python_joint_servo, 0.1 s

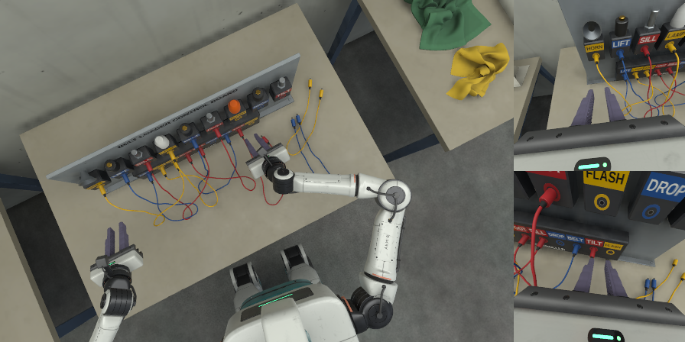R joints 98 34 -103 101 -128 59 72, 635 -102 114, 70 13 -70, 18 -98 0, 26. L joints 125 85 -102 128 -108 77 52, 488 382 239, 70 9 -70, 13 -99 0, 26. Torso joints 306. Base. Camera 398 -32 1284, 11 -4 -99, -34 -94 0
right.servo_j([1.716, 0.592, -1.801, 1.766, -2.233, 1.031, 1.251])
right.gripper.move(0.026)
left.servo_j([2.189, 1.482, -1.788, 2.237, -1.892, 1.347, 0.902])
left.gripper.move(0.026)
torso.move(0.306)
base.move(0.000, 0.000, 0.000)

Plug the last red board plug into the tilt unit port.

right.servo_j([1.725, 0.793, -1.817, 1.896, -2.193, 0.924, 1.090])
left.servo_j([2.189, 1.482, -1.788, 2.236, -1.891, 1.348, 0.902])
